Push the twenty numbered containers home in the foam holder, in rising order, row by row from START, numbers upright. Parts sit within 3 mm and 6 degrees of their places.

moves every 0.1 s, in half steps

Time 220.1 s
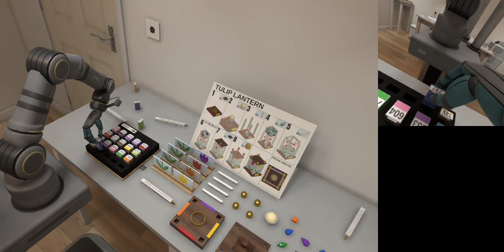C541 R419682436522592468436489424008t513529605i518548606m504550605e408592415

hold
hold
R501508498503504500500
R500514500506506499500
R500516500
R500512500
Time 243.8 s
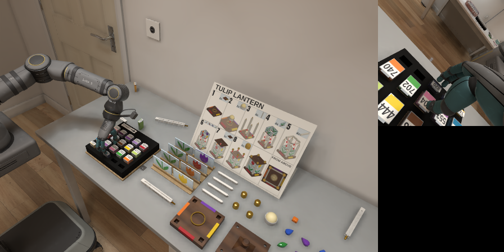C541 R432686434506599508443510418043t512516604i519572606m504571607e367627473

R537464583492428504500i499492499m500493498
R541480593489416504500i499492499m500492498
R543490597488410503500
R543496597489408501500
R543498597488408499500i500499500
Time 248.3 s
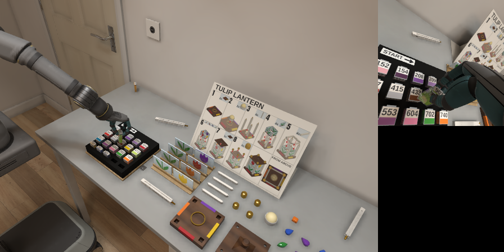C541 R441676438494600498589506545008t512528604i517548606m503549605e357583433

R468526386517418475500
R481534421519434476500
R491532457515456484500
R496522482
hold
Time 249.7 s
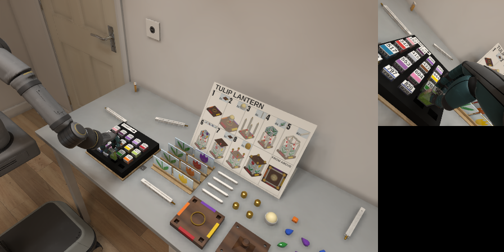C541 R437682423507599510561488579008t512528604i517548606m503549605e366588421

hold
R500498500
Rt501516494
R502502501496502502500
R502510504491506505500
R502514507488508506500
R501514506492508504500
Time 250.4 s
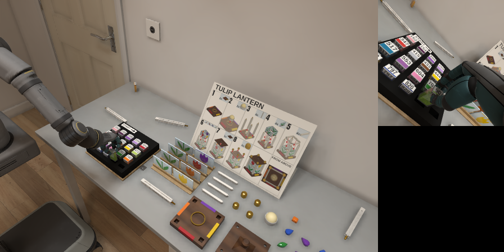C541 R437683423505600506563492577008t511528604i517547605m503549605e366588422

hold
R500504500
hold
hold
R502502501500502500500
R502504501500506500500
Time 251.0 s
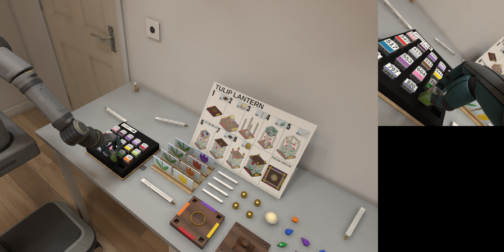C541 R437684423505600504565493576008t511528604i517547605m503549605e366588422

R499510502
R499514502
R499518502
R500520500
hold
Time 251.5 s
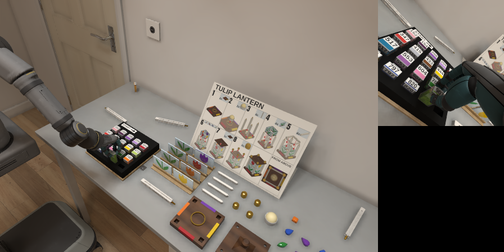C541 R437686423505600504566493574008t511528604i517547605m503549605e366588422

hold
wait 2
R500504500t502512497i500491497m500496499
R500500500t501504499i500497499m500499499
R500494500t500499500i500501500m500501500
R500488500t500499500i500501500m500501500
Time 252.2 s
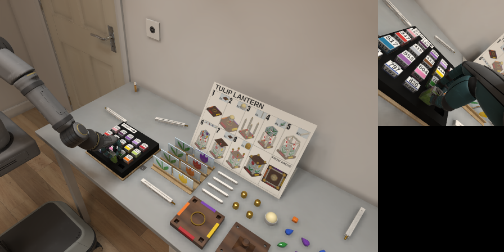C541 R437687423505600504566493574010t512526604i517548606m503550605e366589422

R498474499t500498500i500502500m500502500
R494462495t500498500i500502500m500502500
R486466486t500495500i499507500m500506500
R479480478502500501500t501495500i500509499m500506500
R484500482t501497500i500507499
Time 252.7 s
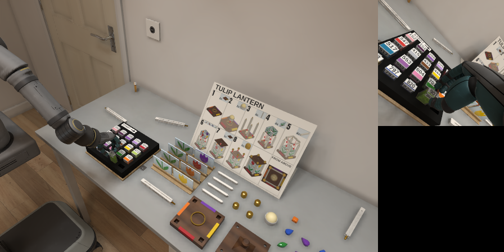C541 R435681421505600504567493574021t511522605i517555606m503556605e363586422

R490514490i501503500
R497524498
R499530502
R502534501
R500544500
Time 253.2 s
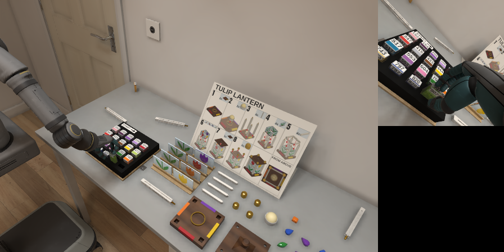C541 R433684420505600506566492574025t512520604i518559605m503558605e364587421

R501550498
R498552499i500499500m501500501
R498544499
hold
Ri500498500
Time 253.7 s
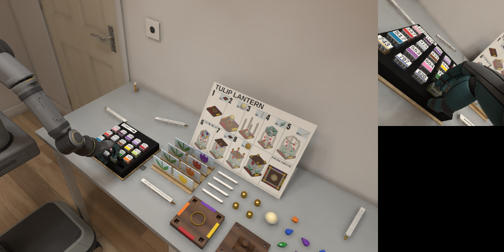C541 R434690420506600506566491574025t512520604i518559605m504558605e368590420

Rm500501501
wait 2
R497502500t501495500i499503500m500506501
R498484506i499504500m500507501
R499458537496502505500i499504500m500508501
R503438577497506508500i500503500m500505500
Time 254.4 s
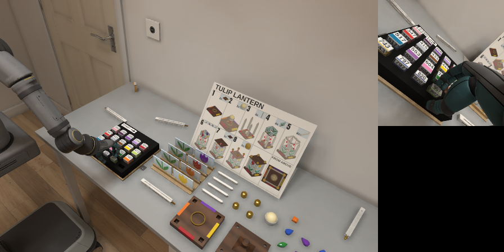C541 R433688421505600506567493574034t513516605i517562605m504564606e366588421

R503444622496512512500i501501500m500500499
R504466651495516519500m500498499
R506486667495520522500
R506494673497522523500
R506498673500524520500
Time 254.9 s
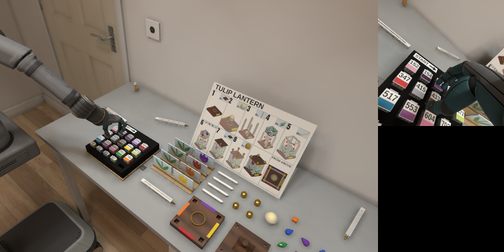C541 R434681450493600503574504567035t513516604i518563605m504564605e359584432

R506500673502524520500
R505500672505524517500
R503500673507524513500
R502500672510526510500
R502500672512526507500e492542588
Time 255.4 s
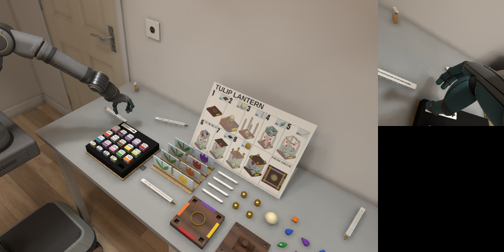C541 R435681485482598507584511554035t513516604i518563605m504564605e360589448

R502500672515526504500e489548588
R500500671517526501500e485554587
R502500669518528496500
R500500668521528493500
R500500668521530489500
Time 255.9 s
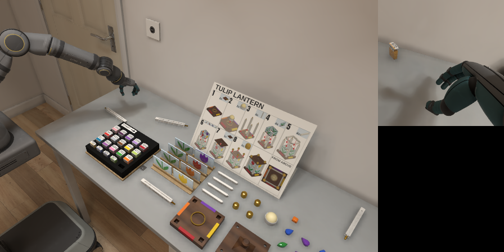C541 R435681520484596521592507538035t513516604i518563605m504564605e356601466

R500500668521530486500
R501504664521532483500
R501512651519532482500
R496524614516526482500
R495532575514520486500
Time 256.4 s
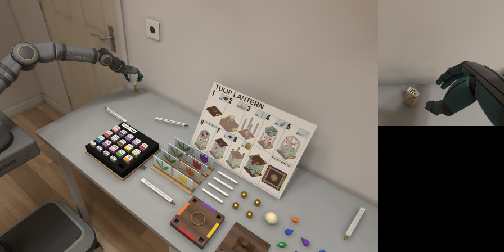C541 R435683553500594535598494518035t513516604i518563605m504564605e351623482

R498524534
R500514513
hold
hold
hold
hold
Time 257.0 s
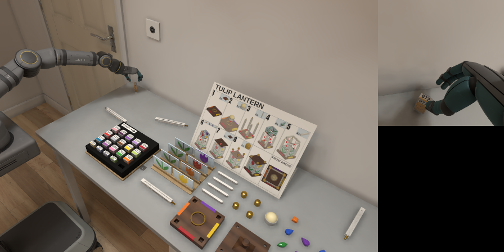C541 R435686558505592539599489513035t513516604i518563605m504564605e349629484

hold
R502498497
R504498495
hold
R502498497
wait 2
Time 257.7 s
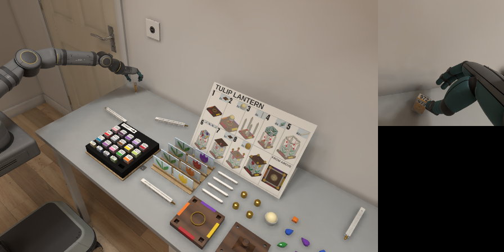C541 R435686557505592539599489513035t513516604i518563605m504564605e349628484

R499520504t500505500i500495500m500496500
R500540510
R499552514i500495500m500496500
R500550516501500498500t500504500i500495500m500496500
R497538513t500504500i500495500m500496500
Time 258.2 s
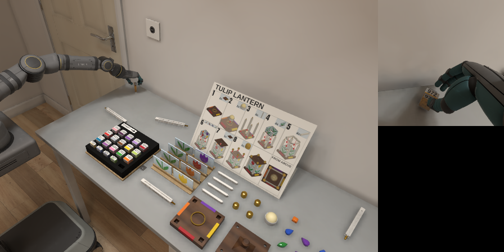C541 R435693560506592539599489513024t513521605i518557605m504558605e351634484

R498526509t500504500i500495500m500496500
Rt500504500i500495500m500496500
R502504501500500500500t500504500i500495500m500496500
Rt499504500i500495500m500496500
Rt499505500i500495500m500496500
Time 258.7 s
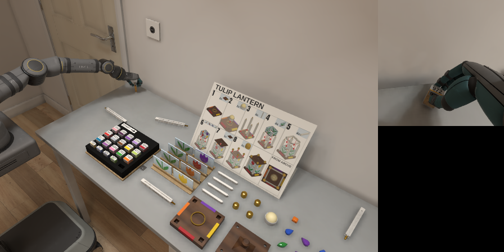C541 R435696561506592539599488512012t513526605i518550606m504552605e352638484

Rt500501500i500498500m500496500
Rt500500499i500500499m500496500
R500490500t500502499i499498499m500499500
R500474500t500509497i499494498
R501440496t501516496i499490498m500498499
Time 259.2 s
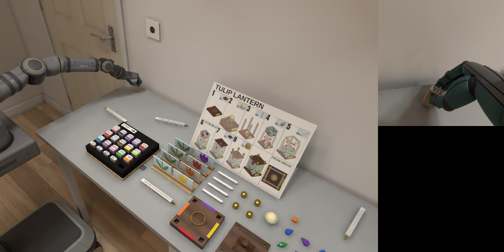C541 R435694561506592539599489513010t512527604i518548605m504550605e352637484

R501402488500496503500t502519494i499488496m500496498
R508386458498490506500m500495497
R511404409497482513500e500362462
R515438364495476516500i500488495e516350434
R514472337495470516500e537358407
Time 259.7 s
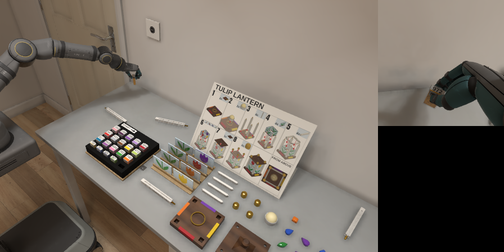C541 R437676546496593538598495522008t512528604i518548606m503550605e351616479

R510488329495468516500e553380391
R509496327495466516500e554406387
R512496326494468513500
R513498325496468512500
R516500324495470509500
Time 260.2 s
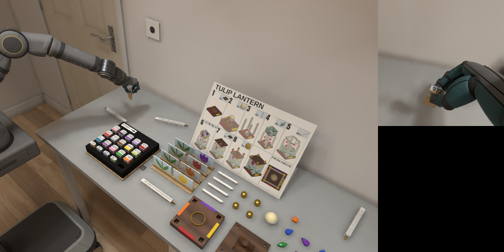C541 R439675510480593532590505543008t512528604i518548606m503550605e361596457

R516500322497472508500
R516500322498474506500
R515500323499474502500
R513500325500476500500
R513500325502476497500
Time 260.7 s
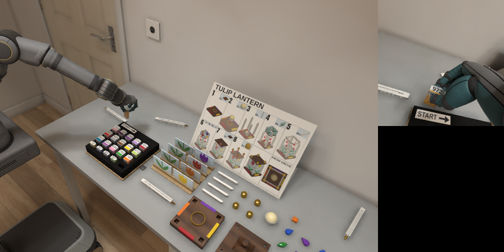C541 R441675474473593526581507559008t512528604i518548606m503550605e367592440

R513500325504478495500
R513500325506480492500
R513500325507480491500e535522436
R512500323510482490500
R511506328511482489500
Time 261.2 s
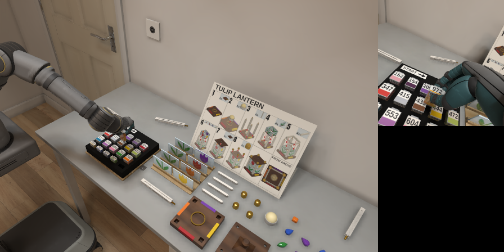C541 R444675438475593528572499570008t512528604i518548606m503550605e373595427

R510518335511482489500
R507530365511484489500
R506540408509488492500
R503536451507492495500
hold
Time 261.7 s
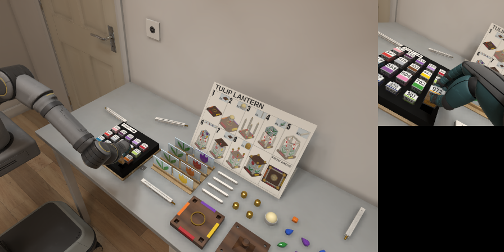C541 R445681416478592532564489576008t512528604i518548606m503550605e380605413

hold
hold
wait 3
R499500504
hold
R499500504
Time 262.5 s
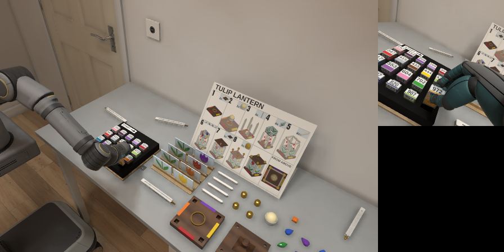C541 R445682416478592532564489576008t512528604i518548606m503550605e381606412

hold
hold
R502506504493510505500
R502514504487518507500
R502516504487518507500
R500512503491510505500
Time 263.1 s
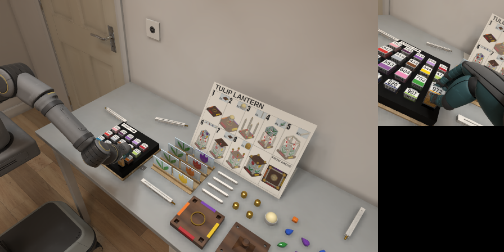C541 R446684416477593529570495571008t512528604i518548606m503550605e380604414

hold
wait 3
R502500501
R502504501
R502508501
R502512501
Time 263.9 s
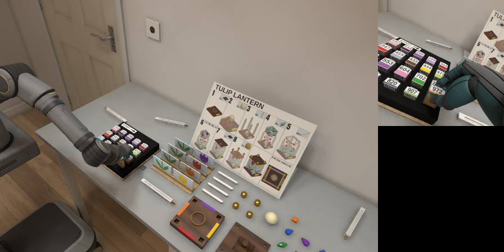C541 R446685416476593528571497571008t512528604i518548606m503550605e381605415

R500516500
R500518500
R500518500
hold
hold
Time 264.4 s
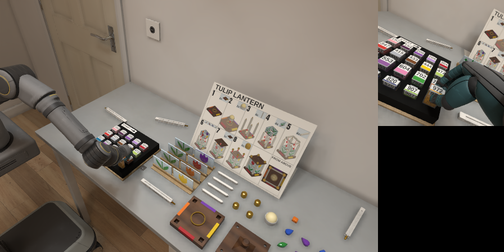C541 R446687416477593528570496571008t513528604i518548605m503550604e381606414

hold
R499506502t502512496i499491497m500496499
R500498503497500500500t501504499i500497499m500499500
R500492503495500496500t500499500i500501500m500501500
R498486503490500490500t500499500i500501500m500501500
R493470502480500480500t500499500i500502500m500502500
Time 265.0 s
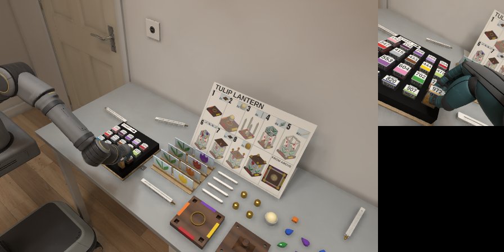C541 R446686416479595525570497571012t513526605i519550606m503551605e380604415

R487456500471500469500t500498500i500502500m500503500
R478460493464500464500t500495500i500507500m500506500
R469478488464500464500t500494500i499508499m500507500
R473498489474500475500i499506499m500504500
R483512492t500498500
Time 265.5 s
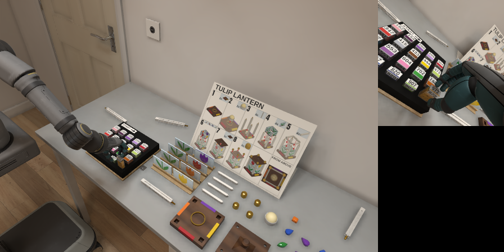C541 R442681414501600504570496571025t513520605i518558605m503559605e369590420

R494524498494500495500
R500534500
R500542503
R500552500m500500501
R501562498
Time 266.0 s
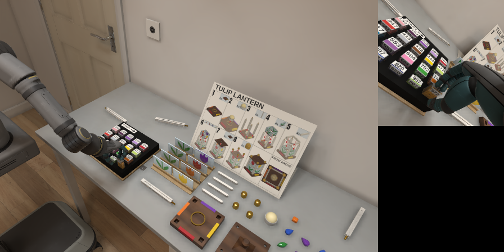C541 R442686414504600503570495572024t512520605i518557604m503557604e370591419

R500566497i500502502m500501502e528530499
R498556499m500502502
Rm500502502
Ri500503502
hold
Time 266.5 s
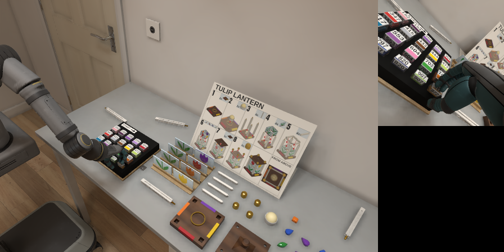C541 R442690414504600504570494571024t512520605i518557605m503557605e372594419

Rm500503502
hold
R500520500t500496500i500509501m500508501
R500504500t500490500i500517501m500515501
R500472500t500485500i499525499m500520501
R502426504496500505500t500482500i499532497m501526499
R503380502t500481499i500523496m501525497
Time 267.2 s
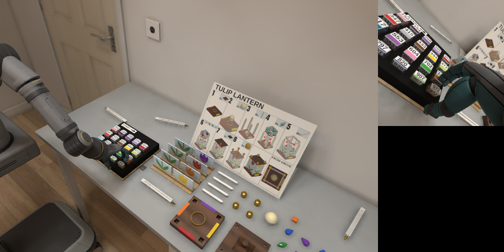C541 R442687414503600503570496572060t512506605i517580605m504577606e370592420

R499356502495500503500t500483498i501511498m500515498
R500368500i501501500m499505500
R499398502496500505500i500498501
R502436501i500498501m500498501
R502468501
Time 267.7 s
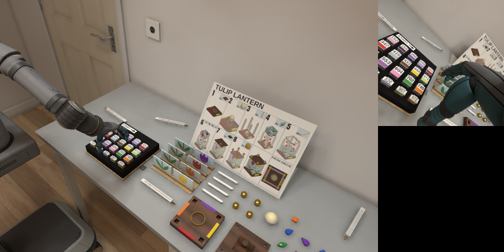C541 R442662414500600500570499572081t512490603i518590604m503590605e360584422

hold
hold
hold
hold
hold
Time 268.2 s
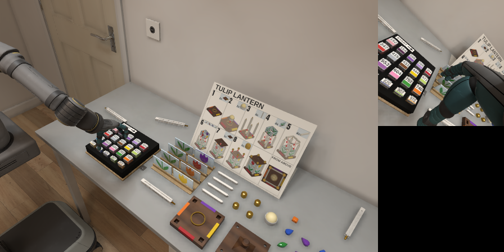C541 R442661414500600500570500572081t512490603i518589604m504590605e360584423

hold
R500502500
hold
hold
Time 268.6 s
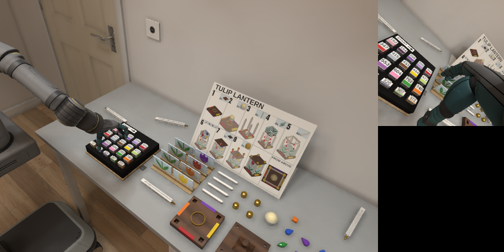C541 R442661414500600500570500572081t512490603i518589604m504590605e360584422

hold
hold
hold
hold
hold
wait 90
done
